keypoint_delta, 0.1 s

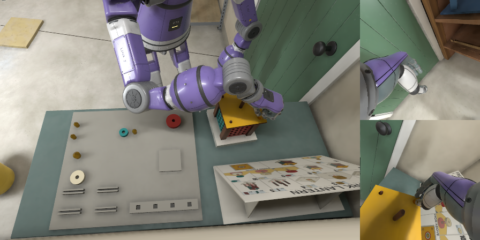R 278 571 327, 13 99 -1, 98 -13 -11, 3, tips 15 38 123, 24 54 125, 6 57 125, -10 41 61. L 321 1101 723, -8 100 2, -97 -8 24, 40, tips 15 -19 124, 21 -74 125, 4 -74 125, -12 -75 122. Base. Camera 1572, 2 89 46, 100 -2 0

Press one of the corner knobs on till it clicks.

R501492500502500500493502501t500501500m500499500r500500500 L501500499495499502503500500t500500500m500500500r500500500 B500500500
